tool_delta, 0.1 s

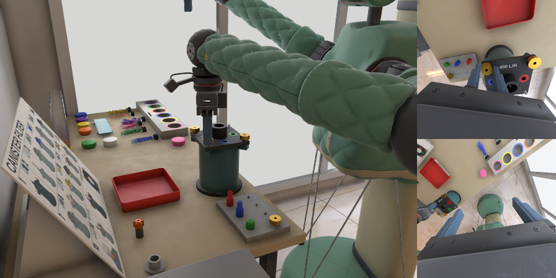R -63 22 1178, 0 100 0, -2 0 100, 110. L -5 312 798, 0 100 0, 1 0 100, 25. Base. Camera 481, 0 37 93, 100 1 0

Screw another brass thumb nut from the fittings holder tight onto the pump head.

R500500500 L500500501500500557497 B500500500
